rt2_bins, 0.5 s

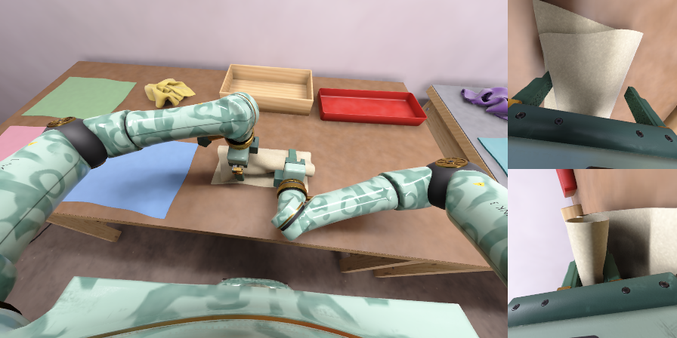R 495 -86 43, 96 -8 -27, -27 2 -96, 24. L 488 55 31, 20 -1 -98, 98 -6 20, 110. Base. Camera 170 4 479, 54 3 -84, 6 -100 0

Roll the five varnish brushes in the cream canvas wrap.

0 128 128 128 128 128 128 205 127 128 119 131 164 128 0 128 128 128
